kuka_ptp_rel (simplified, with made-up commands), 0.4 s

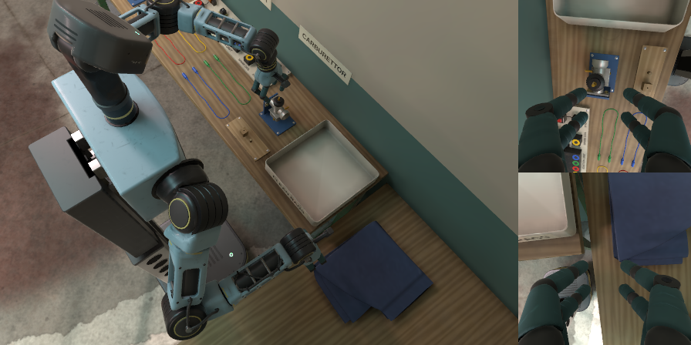R joints -43 23 29 133 35 -80 92, 291 -397 972, 29 -3 -96, -9 -100 0, 40, tips 19 -28 131, 19 28 131, -19 28 131, -19 -28 131. L joints 71 30 -82 92 -111 83 -112, 507 84 1053, 11 -4 -99, -99 -11 -11, 46, tips 19 31 131, 19 -31 131, -19 -31 131, -19 31 131. Torso joints 878. Base. Camera 35 -499 2074, 24 33 -91, 81 -59 0

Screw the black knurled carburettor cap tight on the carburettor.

R: PTP_REL {A1 0.30, A2 0.17, A3 -0.14, A4 -0.26, A5 0.00, A6 -0.10, A7 0.06}
R: GRIP(41.0)
L: PTP_REL {A1 -2.03, A2 10.54, A3 1.77, A4 19.59, A5 -7.67, A6 -0.83, A7 21.41}
L: GRIP(46.1)
